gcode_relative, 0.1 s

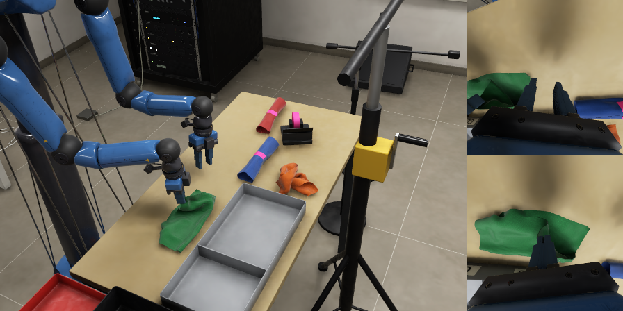R 493 -3 78, 0 10 -99, -39 91 9, 2. L 470 189 89, 0 -14 -99, 38 92 -13, 35. Base. Camera 1269 -955 1165, -40 69 -60, 88 47 -6

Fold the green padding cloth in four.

T1 G91 G1 X0.2 Y-3.1 Z-0.3 A0.0 B-0.4 C3.6 S0.0
T2 G91 G1 X0.8 Y-6.4 Z-2.9 A-0.2 B0.1 C0.6 S34.8
